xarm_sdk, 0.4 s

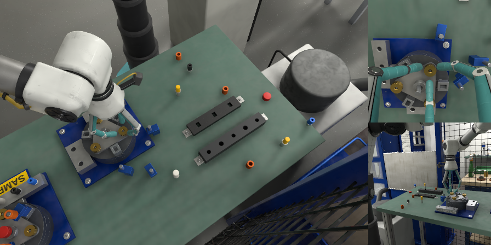R 309 -452 95, 0 0 -100, 58 -81 0, 32, tips 0 -22 199, 19 11 200, -20 11 199. Base. Camera 593 -598 742, -21 35 -91, 86 51 -1
arm.set_servo_cartesian([309.3, -452.3, 94.6, -179.9, 0.2, 35.5])
arm.set_gripper_position(155)
arm.move_thumb(0.0, -22.1, 199.4)
arm.move_index(19.3, 11.1, 199.7)
arm.move_middle(-19.7, 11.2, 199.4)
base.move(0.0, 0.0, 0.0)

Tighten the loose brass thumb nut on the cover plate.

arm.set_servo_cartesian([309.6, -452.3, 89.3, -179.8, 0.2, 45.0])
arm.set_gripper_position(156)
arm.move_thumb(0.0, -21.9, 199.2)
arm.move_index(18.7, 10.4, 199.0)
arm.move_middle(-19.7, 11.3, 199.4)
